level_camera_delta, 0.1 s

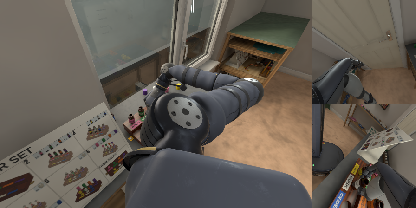R -4 530 444, 0 100 0, -69 0 -73, 22, tips 15 27 124, 24 64 125, 6 65 125, -10 42 56, -22 42 51. L -452 148 -305, 0 100 0, 97 0 -22, 96, tips 15 12 123, 21 -106 124, 4 -106 125, -13 -107 122, -28 -104 102. Base. Head -77 46. Camera 624, 0 72 69, 100 0 0

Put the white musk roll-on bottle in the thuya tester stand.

R500513500500500500485t501520494i499491497m500490496r500500500l501500500 L500500500 E500500
